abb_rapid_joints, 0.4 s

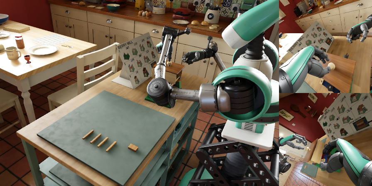R joints 11 23 42 103 100 -98 31, 414 -337 208, -8 99 -12, 99 6 -14, 36, tips 15 21 124, 23 72 125, 6 72 125, -10 40 66, -22 39 59. L joints 79 6 -53 93 59 -83 33, 482 -151 266, -13 -19 -97, -73 68 -4, 17, tips 15 -30 124, 24 -63 125, 6 -63 125, -10 -40 66, -21 -39 59. Torso joints 220. Base. Camera 28 938 738, 43 -74 -52, -85 -53 5
T_ROB_R: MoveAbsJ [11.3,23.0,42.0,102.6,99.9,-98.1,30.8], vmax, fine, tool0;
T_ROB_R: g_MoveTo 35.8;
T_ROB_R: Set_thumb [15.0,21.3,124.2];
T_ROB_R: Set_index [23.3,72.3,124.9];
T_ROB_R: Set_middle [6.1,71.8,124.9];
T_ROB_R: Set_ring [-10.2,40.0,65.8];
T_ROB_R: Set_little [-21.7,38.8,59.4];
T_ROB_L: MoveAbsJ [79.5,6.4,-53.4,93.0,59.1,-83.1,32.7], vmax, fine, tool0;
T_ROB_L: g_MoveTo 17.4;
T_ROB_L: Set_thumb [14.9,-30.4,124.0];
T_ROB_L: Set_index [24.1,-62.7,125.0];
T_ROB_L: Set_middle [5.8,-62.8,125.2];
T_ROB_L: Set_ring [-9.7,-40.1,66.2];
T_ROB_L: Set_little [-21.5,-39.0,59.4];
Set_torso [220.5];
Set_base [0.0,0.0,0.0];

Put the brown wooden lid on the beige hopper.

T_ROB_R: g_MoveTo 36.0;
T_ROB_R: Set_thumb [15.1,20.6,124.2];
T_ROB_R: Set_middle [6.1,71.9,124.8];
T_ROB_R: Set_ring [-10.3,39.9,65.8];
T_ROB_R: Set_little [-21.4,38.8,59.4];
T_ROB_L: MoveAbsJ [80.3,6.1,-53.7,92.5,58.7,-83.9,33.4], vmax, fine, tool0;
T_ROB_L: Set_thumb [14.7,-30.5,124.0];
T_ROB_L: Set_index [24.2,-62.8,125.0];
T_ROB_L: Set_middle [5.8,-62.7,125.2];
T_ROB_L: Set_ring [-9.8,-39.9,66.5];
T_ROB_L: Set_little [-21.4,-39.6,59.7];
